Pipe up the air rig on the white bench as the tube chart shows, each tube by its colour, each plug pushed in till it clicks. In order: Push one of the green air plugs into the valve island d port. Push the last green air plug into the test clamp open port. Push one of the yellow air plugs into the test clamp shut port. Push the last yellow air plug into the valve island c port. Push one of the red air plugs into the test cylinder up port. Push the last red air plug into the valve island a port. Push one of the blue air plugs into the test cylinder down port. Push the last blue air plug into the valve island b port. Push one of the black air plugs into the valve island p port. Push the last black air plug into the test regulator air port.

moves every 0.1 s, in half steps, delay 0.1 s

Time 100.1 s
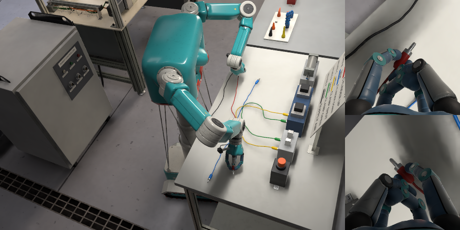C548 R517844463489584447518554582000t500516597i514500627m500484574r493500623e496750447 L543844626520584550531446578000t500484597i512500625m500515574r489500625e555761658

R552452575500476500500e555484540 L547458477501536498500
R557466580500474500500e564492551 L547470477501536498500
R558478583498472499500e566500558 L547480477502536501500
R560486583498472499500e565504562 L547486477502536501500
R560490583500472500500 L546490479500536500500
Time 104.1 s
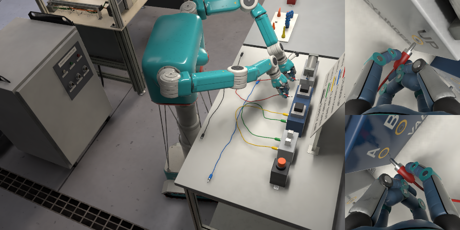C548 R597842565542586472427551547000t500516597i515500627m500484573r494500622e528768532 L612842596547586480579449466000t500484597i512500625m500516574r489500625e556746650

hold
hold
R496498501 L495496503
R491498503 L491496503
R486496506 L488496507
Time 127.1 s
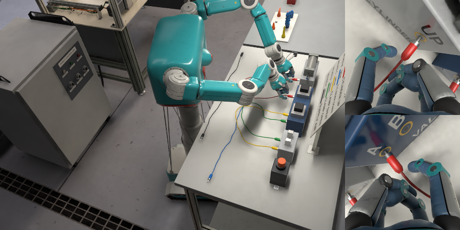C548 R597843564550584478424554535000t500516597i520500623m500484573r480500623e535778516 L611843597550584478576446465000t500484597i520500623m500516573r480500623e557745651

hold
hold
hold
L496500501
L493502504
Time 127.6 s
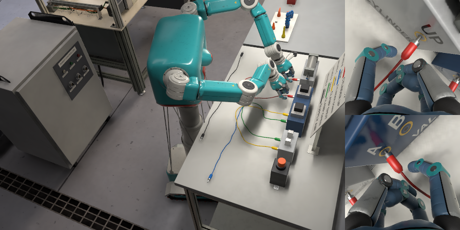C548 R597843564549584478424554535000t500516597i520500623m500484572r480500623e535778516 L611843597549584477577446466000t500484597i520500623m500516572r480500623e557746652

hold
L498498501
hold
hold
Ri492500500r509500500
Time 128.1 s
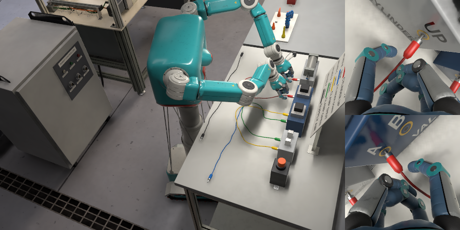C548 R597843565549584478424554535000t500516597i520500623m500484573r480500623e535778516 L610844597549584477577446466000t500484597i520500623m500516573r480500623e557746652

Rr508500501
Ri491500500r509500500
Ri489500498r511500497
Ri490500498r510500497
Ri493500498
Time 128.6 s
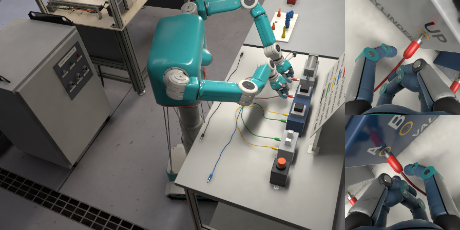C548 R597843565549584478424554535000t500516597i509500623m500484572r491500623e535778516 L610844597549584477577446466000t500484597i520500623m500516572r480500623e557746652

hold
hold
hold
Li492500500r508500500
hold
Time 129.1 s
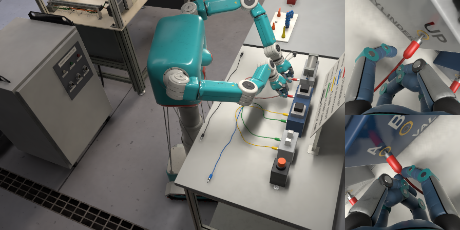C548 R597843565549584478424554535000t500516597i507500623m500484573r493500623e535778516 L610844597549584477577446466000t500484597i520500623m500516573r480500623e557746652

Li491500500r509500500
Li489500498r511500498
Li490500497r510500497
hold
Rt500507488
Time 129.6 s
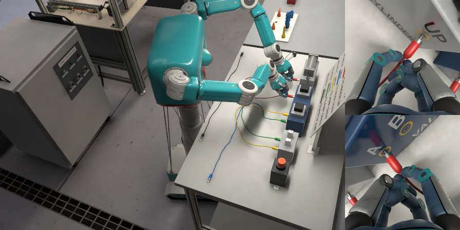C548 R597843565549584478424554535000t500516597i507500623m500484573r493500623e535778516 L610843597549584477577446466000t500484597i507500623m500516572r493500623e557746652

hold
hold
R503498497 L500496500
R508498494 L503494497
R513496491i494500497 L508492494
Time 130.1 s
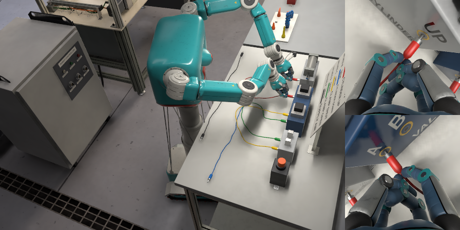C548 R597843564549584478423554535000t500516597i507500623m500484573r493500623e535778516 L610843597549584477577446466000t500484597i507500623m500516573r493500623e557746652

R521496487i491500495r506500497 L512494493i495500498r506500497
R526496485i489500492r509500495 L519496491i492500496r509500495
R528496483i487500491r511500493 L522498490i489500494r512500494
R529498482i485500490r513500492 L526494489i487500493r514500492
R531498482r514500492 L531492487i485500491r515500492e501510490
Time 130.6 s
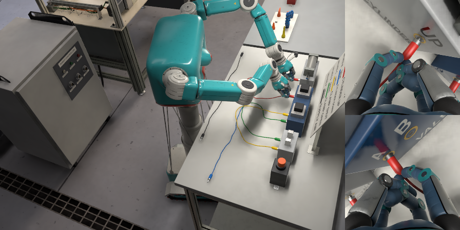C548 R599843564549585479423553535000t500516597i508500622m500484572r494500622e535778517 L612843596549584477577446466000t500484597i507500622m500516573r493500622e557746648

Ri485500491 L532496485r515500491e500514492
L531496487i484500490r516500490e501514496
R524498482 L531496487
R519498485 Li494500498r505500498
R512498489 L526494489t500493488i491500497r508500497
